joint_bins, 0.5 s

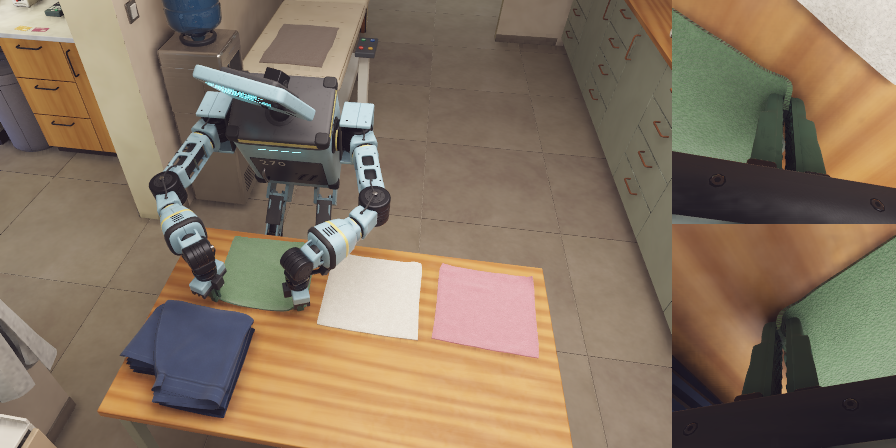R joints 114 16 -83 59 -94 92 -29, 631 -118 815, -8 4 -100, -95 31 9, 6. L joints 117 20 -90 63 -89 89 -25, 627 146 815, -8 -3 -100, 92 37 -8, 5. Torso joints 335. Base. Camera 1510 394 2033, -71 -11 -69, -15 99 0

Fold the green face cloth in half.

129 131 129 134 129 129 130 17 131 129 124 133 130 128 130 0 128 128 128 128
